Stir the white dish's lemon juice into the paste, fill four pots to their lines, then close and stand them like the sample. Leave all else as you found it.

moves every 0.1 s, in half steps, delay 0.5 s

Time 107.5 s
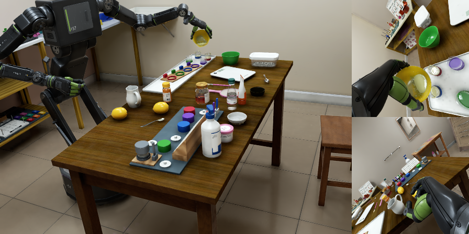C527 R380653652588526540541500409009t518530606i518565608m506543574r490540566l479539560e257625676 L528656838502595531400500507096t516514622i522389622m504393625r488399621l472396602e432626841

L487526495
L495514497
hold
hold
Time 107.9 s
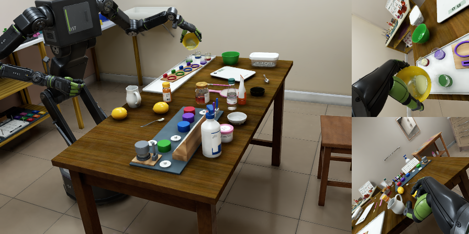C527 R380653652588526540541500409009t518530606i518565608m506543574r490540566l479539560e257625676 L512661835503594534400501507096t516514622i522389622m504393625r488399621l472396602e418634844

hold
hold
hold
hold
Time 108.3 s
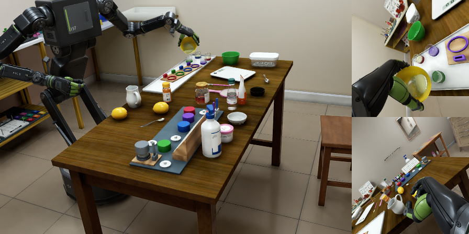C527 R380653652588526540541500409009t518530606i518565608m506543574r490540566l479539560e257625676 L509666834502594534400500507096t516514622i522389622m504393625r488399621l472396602e413637844

hold
hold
hold
hold
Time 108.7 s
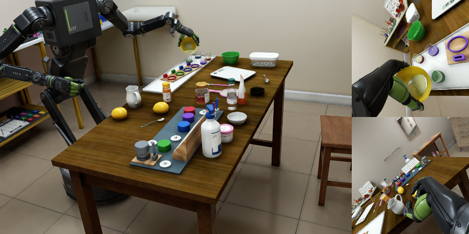C527 R380653652588526540541500409009t518530606i518565608m506543574r490540566l479539560e257625676 L509666834502594534400500507096t516514622i522389622m504393625r488399621l472396602e413637844

hold
hold
hold
hold
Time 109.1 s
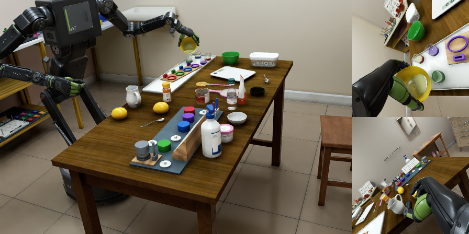C527 R380653652588526540541500409009t518530606i518565608m506543574r490540566l479539560e257625676 L509666834502594534400500507096t516514622i522389622m504393625r488399621l472396602e413637844

hold
L500500496507500500500
L499502490513500498500
L498504487514500499500
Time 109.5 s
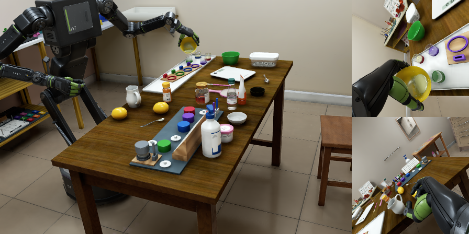C527 R380653652588526540541500409009t518530606i518565608m506543574r490540566l479539560e257625676 L509666834502594534400500507096t516514622i522389622m504393625r488399621l472396602e413637844

L499504486514500499500
L499500486514500499500
L498498487514500499500
L500500488517500498500
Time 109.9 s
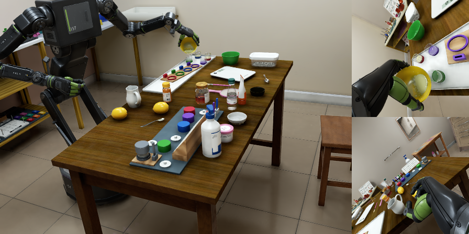C527 R380653652588526540541500409009t518530606i518565608m506543574r490540566l479539560e257625676 L509666834502593537400500507096t516514622i522389622m504393625r488399621l472396602e414637843

L499500490517500498500
L498498492513500501500
L499498495507500500500
hold
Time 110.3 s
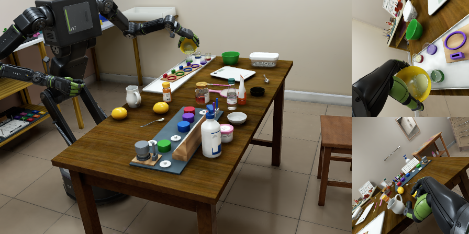C527 R380653652588526540541500409009t518530606i518565608m506543574r490540566l479539560e257625676 L508667832503588547400500506096t516514622i522389622m504393625r488399621l472396602e415637843

hold
hold
hold
hold
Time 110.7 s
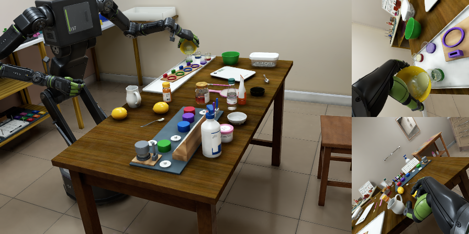C527 R380653652588526540541500409009t518530606i518565608m506543574r490540566l479539560e257625676 L508667831503583556400500506096t516514622i522389622m504393625r488399621l472396602e416637842

hold
L501498503495500501500
L500496507486500501500
L501496510477500500500
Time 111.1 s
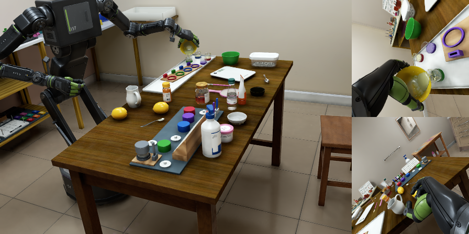C527 R380653652588526540541500409009t518530606i518565608m506543574r490540566l479539560e257625676 L508667831504583556400500506096t516514622i522389622m504393625r488399621l472396602e416637842

L502496513474500501500
L501496519480500502500
L500498521486500501500
L501498514
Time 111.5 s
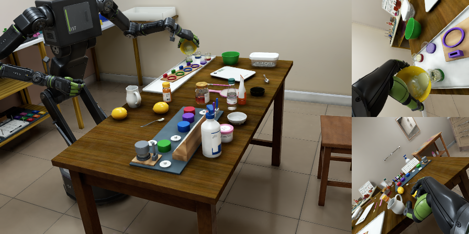C527 R380653652588526540541500409009t518530606i518565608m506543574r490540566l479539560e257625676 L508667831503583555400500506096t516514622i522389622m504393625r488399621l472396602e416637842

L500498507497500501500
hold
hold
L499498497
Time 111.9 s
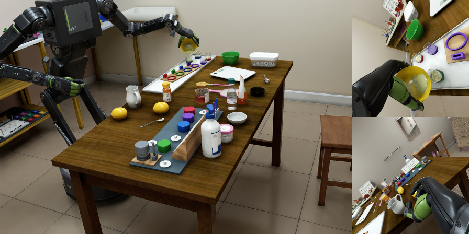C527 R380653652588526540541500409009t518530606i518565608m506543574r490540566l479539560e257625676 L509667834502592539400500507096t516514622i522389622m504393625r488399621l472396602e414637843

hold
hold
hold
hold
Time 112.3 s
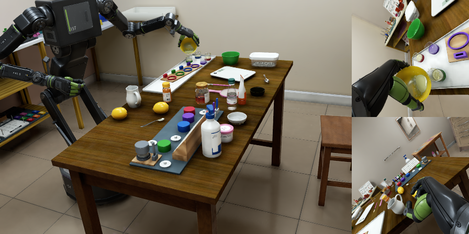C527 R380653652588526540541500409009t518530606i518565608m506543574r490540566l479539560e257625676 L509667836502593537400500507096t516514622i522389622m504393625r488399621l472396602e413637844

hold
hold
hold
hold
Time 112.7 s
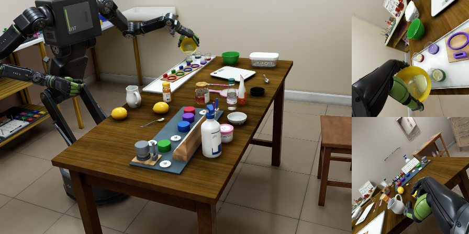C527 R380653652588526540541500409009t518530606i518565608m506543574r490540566l479539560e257625676 L509667836502593537400500507096t516514622i522389622m504393625r488399621l472396602e413637844

hold
hold
hold
hold
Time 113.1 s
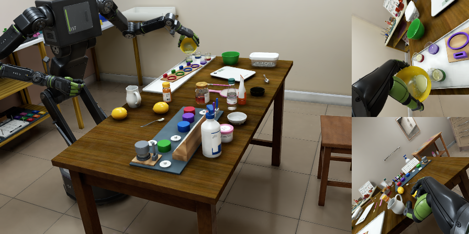C527 R380653652588526540541500409009t518530606i518565608m506543574r490540566l479539560e257625676 L509667836502593537400500507096t516514622i522389622m504393625r488399621l472396602e413637844

hold
hold
hold
hold
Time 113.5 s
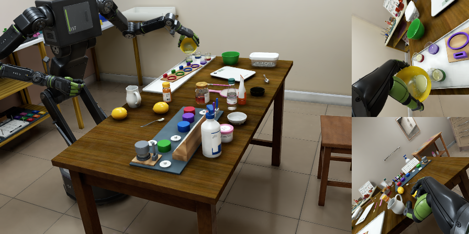C527 R380653652588526540541500409009t518530606i518565608m506543574r490540566l479539560e257625676 L509667836502593537400500507096t516514622i522389622m504393625r488399621l472396602e413637844

hold
hold
hold
hold
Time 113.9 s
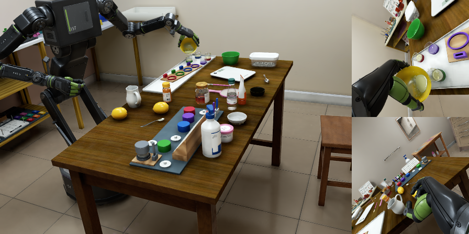C527 R380653652588526540541500409009t518530606i518565608m506543574r490540566l479539560e257625676 L509667836502593537400500507096t516514622i522389622m504393625r488399621l472396602e413637844

hold
hold
hold
hold
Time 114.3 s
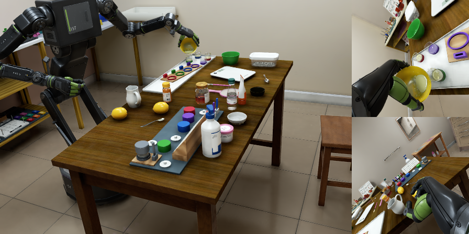C527 R380653652588526540541500409009t518530606i518565608m506543574r490540566l479539560e257625676 L509667836502593537400500507096t516514622i522389622m504393625r488399621l472396602e413637844

hold
hold
hold
hold
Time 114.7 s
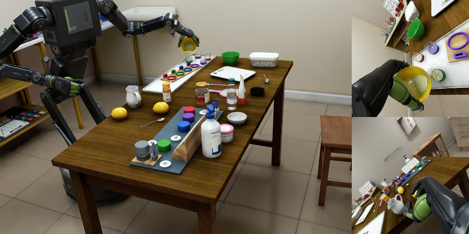C527 R380653652588526540541500409009t518530606i518565608m506543574r490540566l479539560e257625676 L509667836502593537400500507096t516514622i522389622m504393625r488399621l472396602e413637844

hold
L500498493507500500500
L499498486514500499500
L499498481519500499500
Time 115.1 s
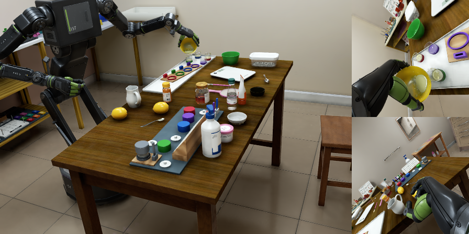C527 R380653652588526540541500409009t518530606i518565608m506543574r490540566l479539560e257625676 L509667836502593537400500507096t516514622i522389622m504393625r488399621l472396602e413637844

L499500478519500499500
L498498480519500499500
L498498483517500498500
L500498488513500498500
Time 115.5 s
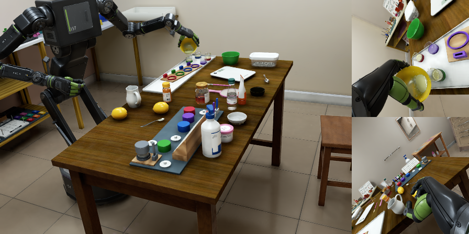C527 R380653652588526540541500409009t518530606i518565608m506543574r490540566l479539560e257625676 L509667835503592540400500507096t516514622i522389622m504393625r488399621l472396602e413637843

L500498493507500500500
hold
hold
L500498500
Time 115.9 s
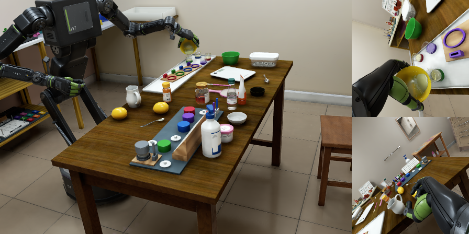C527 R380653652588526540541500409009t518530606i518565608m506543574r490540566l479539560e257625676 L508667831503585552400500506096t516514622i522389622m504393625r488399621l472396602e416637842

hold
hold
hold
L499498502493500500500
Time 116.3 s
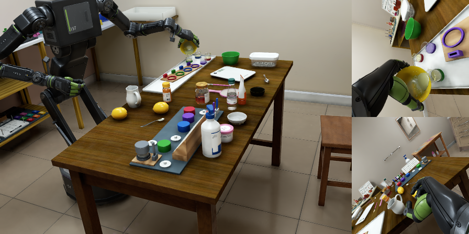C527 R380653652588526540541500409009t518530606i518565608m506543574r490540566l479539560e257625676 L508667830503583556400500506096t516514622i522389622m504393625r488399621l472396602e417637842

L500498507486500501500
L500496512478500501500
L501496514474500501500
L502496517479500500500
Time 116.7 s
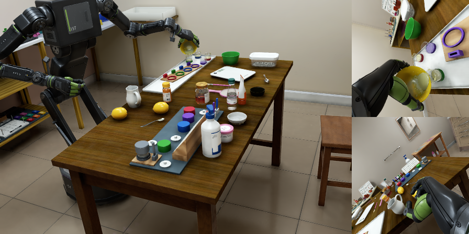C527 R380653652588526540541500409009t518530606i518565608m506543574r490540566l479539560e257625676 L508667831503583556400500506096t516514622i522389622m504393625r488399621l472396602e417637842

L501498519487500499500
L501498514493500500500
L500498507497500501500
hold
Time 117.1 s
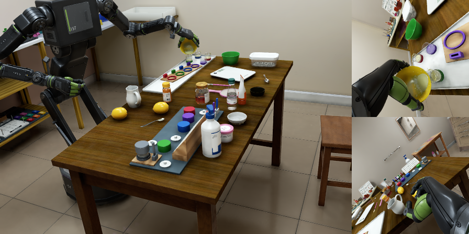C527 R380653652588526540541500409009t518530606i518565608m506543574r490540566l479539560e257625676 L508667832503589546400500507096t516514622i522389622m504393625r488399621l472396602e415637842

hold
L499498497500500500500
hold
hold
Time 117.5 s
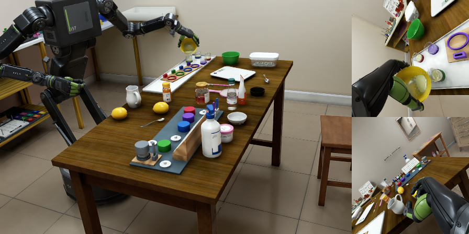C527 R380653652588526540541500409009t518530606i518565608m506543574r490540566l479539560e257625676 L509667835502593537400500507096t516514622i522389622m504393625r488399621l472396602e413637843

hold
hold
hold
hold
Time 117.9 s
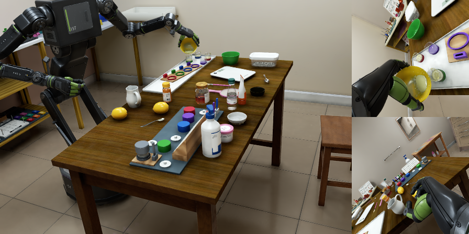C527 R380653652588526540541500409009t518530606i518565608m506543574r490540566l479539560e257625676 L509667835503593537400500507096t516514622i522389622m504393625r488399621l472396602e413637843

hold
hold
hold
hold
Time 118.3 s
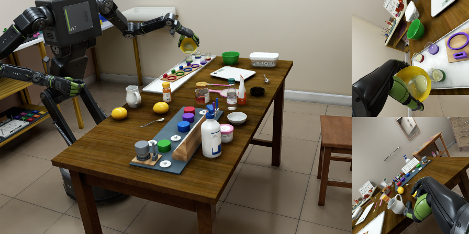C527 R380653652588526540541500409009t518530606i518565608m506543574r490540566l479539560e257625676 L509667835503593537400500507096t516514622i522389622m504393625r488399621l472396602e413637843

hold
hold
hold
hold
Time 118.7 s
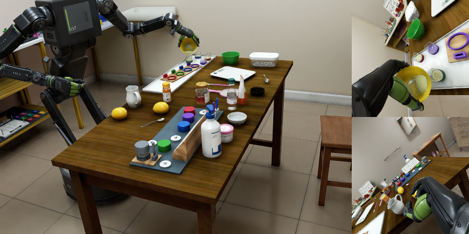C527 R380653652588526540541500409009t518530606i518565608m506543574r490540566l479539560e257625676 L509667835503593537400500507096t516514622i522389622m504393625r488399621l472396602e413637843

hold
hold
hold
hold
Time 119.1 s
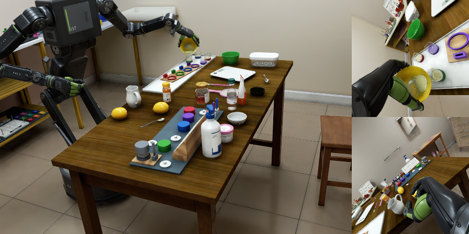C527 R380653652588526540541500409009t518530606i518565608m506543574r490540566l479539560e257625676 L509667835503593537400500507096t516514622i522389622m504393625r488399621l472396602e413637843

hold
hold
hold
hold
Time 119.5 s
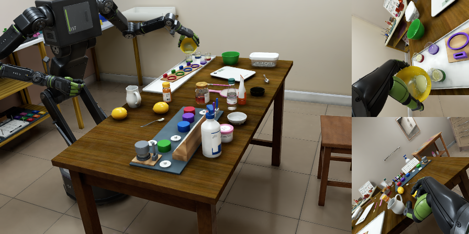C527 R380653652588526540541500409009t518530606i518565608m506543574r490540566l479539560e257625676 L509667835503593537400500507096t516514622i522389622m504393625r488399621l472396602e413637843

hold
hold
hold
hold
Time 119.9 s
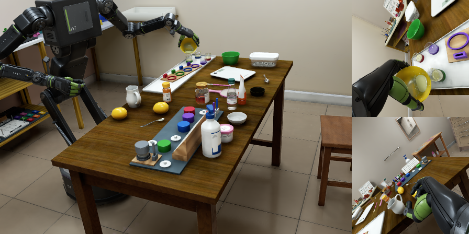C527 R380653652588526540541500409009t518530606i518565608m506543574r490540566l479539560e257625676 L509667835503593537400500507096t516514622i522389622m504393625r488399621l472396602e413637843

L498492499
L500484500497500501500
L504478498497498501500
L507474492497494501500
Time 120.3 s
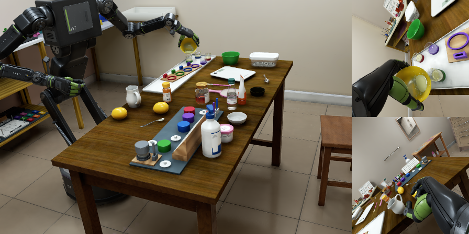C527 R380653652588526540541500409009t518530606i518565608m506543574r490540566l479539560e257625676 L509667835503593537400500507096t516514622i522389622m504393625r488399621l472396602e413637843

L516476484498486499500
L528482472500478500500
L539490460503468502500
L547496451506462501500
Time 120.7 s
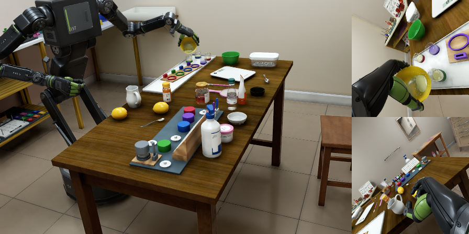C527 R380653652588526540541500409009t518530606i518565608m506543574r490540566l479539560e257625676 L509666836503593536400500507096t516514622i522389622m504393625r488399621l472396602e413637844

L551498448507460500500
L549502452507460500500
L540506459506466501500
L530512469504476500500
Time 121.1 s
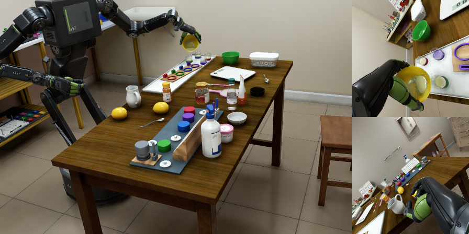C527 R380653652588526540541500409009t518530606i518565608m506543574r490540566l479539560e257625676 L513662831498594535400500494096t516514622i522389622m504393625r488399621l472396602e420636841

L516514480503486499500
L506514490500494500500
L502508497
hold
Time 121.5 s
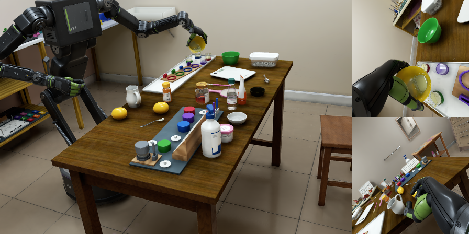C527 R380653652588527540541500409009t518530606i518565608m506543574r490540566l479539560e257625676 L523662822486592537406500465096t516514622i522389622m504393625r488399621l472396602e437634827

L498498499501500498500
hold
hold
hold
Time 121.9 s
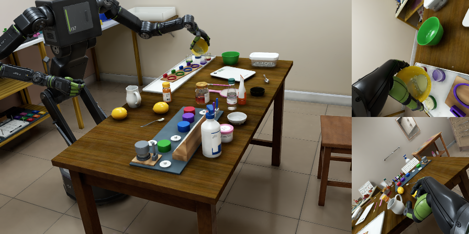C527 R380653652588526540541500409009t518530606i518565608m506543574r490540566l479539560e257625676 L526666818482591536410499456096t516514622i522389622m504393625r488399621l472396602e443633818

hold
hold
L499498502
hold
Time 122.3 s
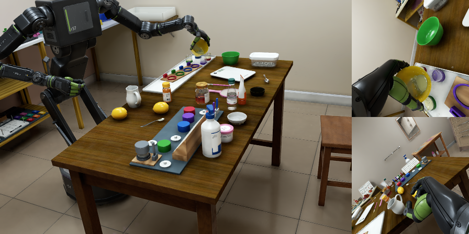C527 R380653652588526540541500409009t518530606i518565608m506543574r490540566l479539560e257625676 L526666818482591537410500456096t516514622i522389622m504393625r488399621l472396602e443634818

hold
L497496501
hold
hold
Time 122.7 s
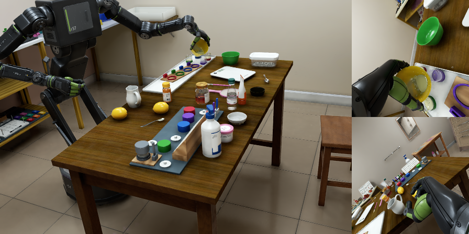C527 R380653652588526540541500409009t518530606i518565608m506543574r490540566l479539560e257625676 L526666818482591537410500456096t516514622i522389622m504393625r488399621l472396602e443634818

hold
hold
hold
hold
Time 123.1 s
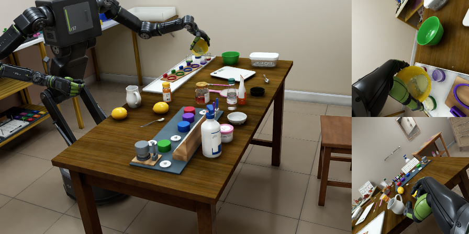C527 R380653652588526540541500409009t518530606i518565608m506543574r490540566l479539560e257625676 L526666818482591537410500456096t516514622i522389622m504393625r488399621l472396602e442634818

hold
hold
hold
hold
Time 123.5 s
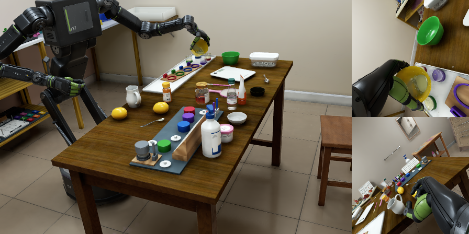C527 R380653652588526540541500409009t518530606i518565608m506543574r490540566l479539560e257625676 L526666818482591537410500456096t516514622i522389622m504393625r488399621l472396602e442634818

hold
hold
hold
L500500496505500503500
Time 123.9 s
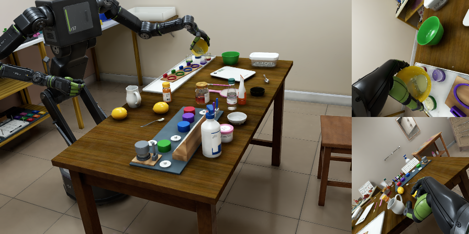C527 R380653652588526540541500409009t518530606i518565608m506543574r490540566l479539560e257625676 L526666818482591537410500456096t516514622i522389622m504393625r488399621l472396602e442634818

L503502490510500506500
L505504487512500507500
L505502487515500506500
L505502487515500506500
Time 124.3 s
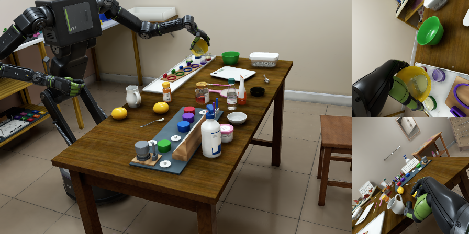C527 R380653652588526540541500409009t518530606i518565608m506543574r490540566l479539560e257625676 L526666818482591537410500456096t516514622i522389622m504393625r488399621l472396602e442634818

L504500489513500505500
L503500490515500506500
L502500492515500506500
L501498494510500506500
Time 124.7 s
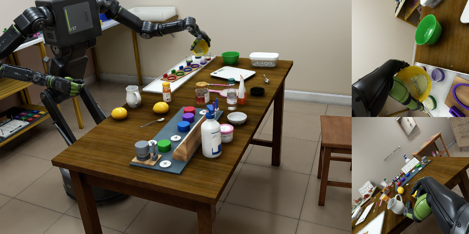C527 R380653652588526540541500409009t518530606i518565608m506543574r490540566l479539560e257625676 L527667817478588543410500456096t516514622i522389622m504393625r488399621l472396602e445633815

L500496496507500504500
hold
hold
hold
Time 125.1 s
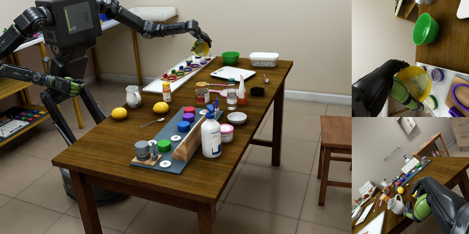C527 R380653652588526540541500409009t518530606i518565608m506543574r490540566l479539560e257625676 L528667815474581552410500456096t516514622i522389622m504393625r488399621l472396602e448631810

hold
hold
L499498502
L497498505493500496500
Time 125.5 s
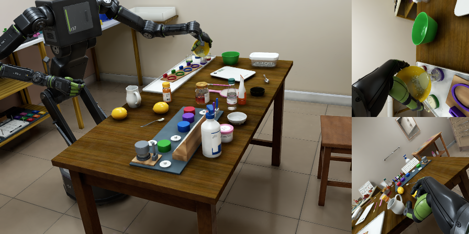C527 R380653652588526540541500409009t518530606i518565608m506543574r490540566l479539560e257625676 L528667814472578556410500456096t516514622i522389622m504393625r488399621l472396602e449631807

L495496509486500492500
L493494512480500491500
L492494514476500489500e480504542
L490496517480500491500
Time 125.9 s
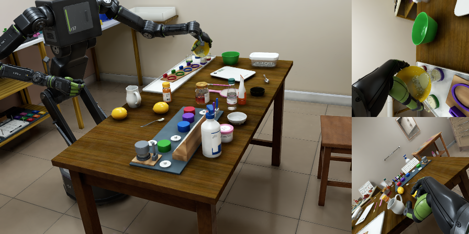C527 R380653652588526540541500409009t518530606i518565608m506543574r490540566l479539560e257625676 L528667814472578556410500456096t516514622i522389622m504393625r488399621l472396602e449631807

L489496519488500493500
L492496514493500496500
hold
L497496501
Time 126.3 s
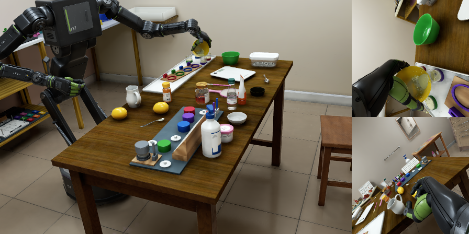C527 R380653652588526540541500409009t518530606i518565608m506543574r490540566l479539560e257625676 L528667816477586546410500456096t516514622i522389622m504393625r488399621l472396602e447632811

hold
hold
hold
hold
